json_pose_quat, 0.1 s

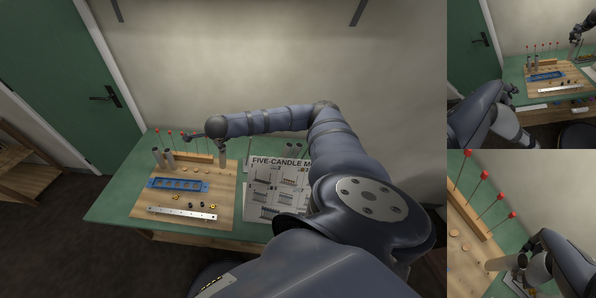R 486 -297 221, -10 -18 -98, 88 -48 0, 16, tips 15 25 124, 15 67 125, 6 45 63, -10 43 56, -22 41 51. L 401 341 332, -25 -43 -87, -87 50 0, 72, tips 15 12 123, 16 -105 124, 6 -43 74, -10 -40 66, -22 -39 60. Base. Head -35 47. Camera 116 -46 690, 56 -39 -73, -57 -82 0
{"right": {"position": [0.486, -0.297, 0.221], "rotation": [0.054, 0.857, 0.506, -0.087], "gripper": 0.016, "thumb": [0.015, 0.025, 0.124], "index": [0.015, 0.067, 0.125], "middle": [0.006, 0.045, 0.063], "ring": [-0.010, 0.043, 0.056], "little": [-0.022, 0.041, 0.051]}, "left": {"position": [0.401, 0.341, 0.332], "rotation": [0.222, 0.484, -0.836, 0.129], "gripper": 0.072, "thumb": [0.015, 0.012, 0.123], "index": [0.016, -0.105, 0.124], "middle": [0.006, -0.043, 0.074], "ring": [-0.010, -0.040, 0.066], "little": [-0.022, -0.039, 0.060]}, "base": [0.000, 0.000, 0.000], "head": [-0.609, 0.820]}

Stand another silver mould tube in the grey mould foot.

{"right": {"position": [0.456, -0.342, 0.228], "rotation": [0.044, 0.894, 0.437, -0.092], "gripper": 0.001, "thumb": [0.017, 0.045, 0.119], "index": [0.018, 0.046, 0.118], "middle": [0.006, 0.044, 0.063], "ring": [-0.010, 0.044, 0.056], "little": [-0.021, 0.041, 0.051]}, "left": {"index": [0.016, -0.106, 0.124]}}
